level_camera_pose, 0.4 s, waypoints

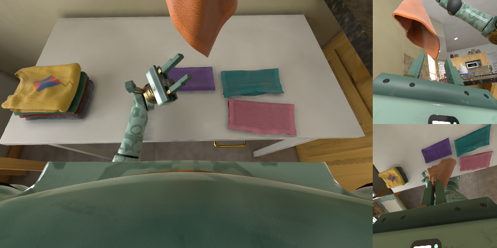R 27 -48 349, -10 99 8, 99 11 -9, 6. L -10 289 271, 69 -72 6, 38 29 -88, 47. Base. Head 0 69. Camera 1292, 0 93 36, 100 0 0
R507488337490599508599511491006 L497572318569428506538529412047 B500500500 E500500

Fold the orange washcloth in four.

R507488337490599508599511491005 L498572318
